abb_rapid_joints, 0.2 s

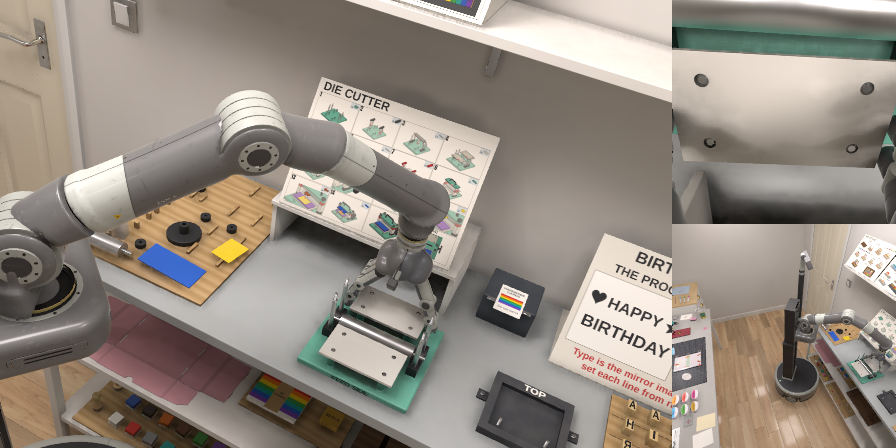R joints 18 54 14 71 -32 67 -147, 729 -110 64, -1 0 -100, -60 80 1, 152, tips 0 -92 176, 30 89 178, 0 89 178, -30 89 178. Torso joints 792. Camera 45 -854 1011, 45 66 -60, 88 -46 15
MoveAbsJ [17.7,53.7,14.3,71.3,-31.9,66.8,-146.6], vmax, fine, tool0;
g_MoveTo 152.3;
Set_thumb [0.0,-92.2,175.9];
Set_index [30.3,88.9,178.4];
Set_middle [0.0,88.8,178.4];
Set_ring [-30.3,88.7,178.2];
Set_torso [791.9];

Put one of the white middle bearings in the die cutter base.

MoveAbsJ [17.8,52.2,14.5,71.2,-32.2,68.8,-147.4], vmax, fine, tool0;
Set_thumb [0.0,-91.5,176.1];
Set_index [30.3,88.4,178.5];
Set_middle [0.0,88.3,178.6];
Set_ring [-30.3,88.1,178.4];
